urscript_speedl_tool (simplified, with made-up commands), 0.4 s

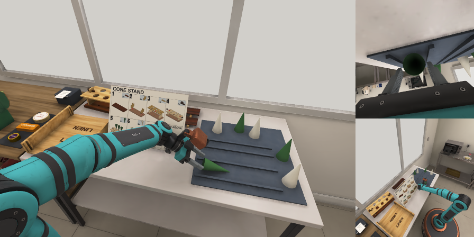R 107 650 538, 80 58 -17, 21 0 98, 60. Camera 700, 0 61 79, 100 -1 0

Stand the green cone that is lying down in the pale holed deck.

speedl(in_tool([0.011, -0.001, 0.025, 0.00, 0.00, 0.00]), a=5)
rq_move(129)
